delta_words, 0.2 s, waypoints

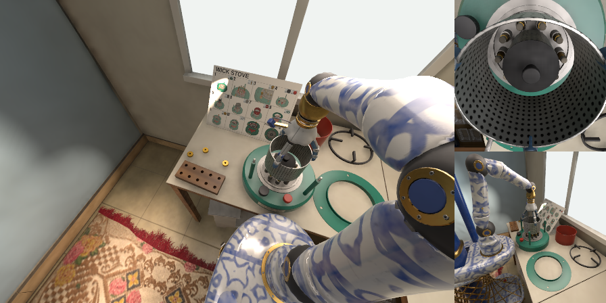R 218 498 334, 0 100 0, 75 0 66, 139, tips 0 -78 148, 67 39 147, -67 39 147. Base. Camera 1515, 0 83 56, 100 1 0

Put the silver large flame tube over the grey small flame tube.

R down 7 tipaway 0 close 14t500523504i467481505m533480504 B500500500
